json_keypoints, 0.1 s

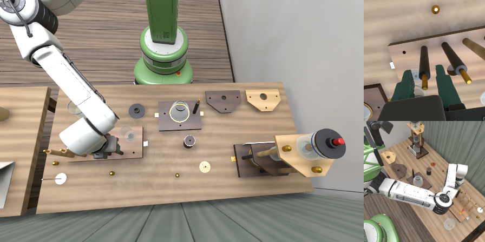R 883 -91 888, 0 0 -100, 14 -99 0, 36. Base. Camera 959 145 1541, -31 4 -95, -7 100 7
{"arm": {"points": [883.0, -90.8, 1008.5, 879.0, -63.1, 888.5, 886.6, -118.3, 888.4]}, "base": [0.0, 0.0, 0.000]}

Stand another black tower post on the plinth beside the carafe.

{"arm": {"points": [882.9, -90.8, 986.1, 881.6, -80.8, 866.1, 884.3, -100.6, 866.0]}}
